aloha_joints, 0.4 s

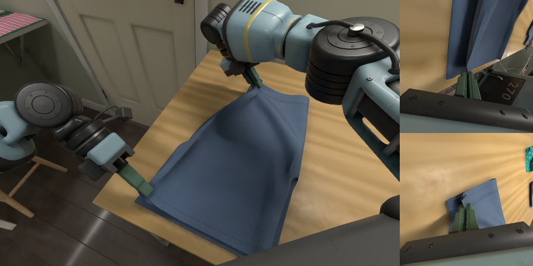R joints 128 12 -110 39 83 -113 64, 639 -307 822, -32 -57 -76, -55 -55 63, 4. L joints 109 37 -77 110 120 -79 22, 382 53 826, -51 -48 -71, -51 -49 71, 3. Torso joints 278. Base. Head -14 52. Camera 226 -19 1171, 60 -15 -78, -25 -97 0
[1.897, 0.652, -1.339, 1.916, 2.097, -1.382, 0.390, 0.02, 2.241, 0.208, -1.922, 0.682, 1.450, -1.976, 1.110, 0.04, 0.278, 0.000, 0.000, 0.000, -0.250, 0.901]

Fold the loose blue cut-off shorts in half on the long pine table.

[1.883, 0.661, -1.342, 1.907, 2.089, -1.385, 0.368, 0.02, 2.226, 0.185, -1.923, 0.642, 1.444, -1.968, 1.095, 0.02, 0.277, 0.000, 0.000, 0.000, -0.249, 0.902]
